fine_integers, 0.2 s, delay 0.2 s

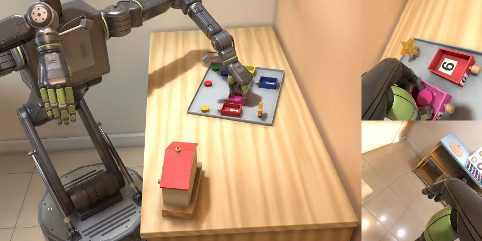R 472 -160 360, -1 0 -100, 94 -34 0, 96, tips 15 -12 123, 21 106 124, 4 106 125, -13 107 122, -28 104 102. L 366 526 26, 0 0 -100, -100 -10 0, 15, tips 15 -26 124, 15 -67 125, 7 -45 63, -10 -42 56, -22 -42 51. Base. Camera 1395 -447 1000, -66 45 -61, 59 81 -4
47226,-16007,36023,-25683,-18049,72,9600,1496,-1203,12307,2111,10564,12424,396,10633,12532,-1253,10668,12163,-2814,10436,10223,36612,52565,2631,-23250,21078,27,1510,1485,-2606,12415,1478,-6750,12514,655,-4483,6302,-1022,-4215,5621,-2190,-4153,5091,0,0,0

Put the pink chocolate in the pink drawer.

47193,-16023,36030,-25675,-18041,76,9600,1492,-1200,12307,2112,10562,12425,393,10631,12533,-1256,10665,12164,-2816,10434,10224,36571,52590,2656,-23258,21060,27,1893,1498,-2393,12417,1483,-6975,12523,655,-4383,6502,-1016,-4147,5822,-2134,-4107,5113,-5,0,-2
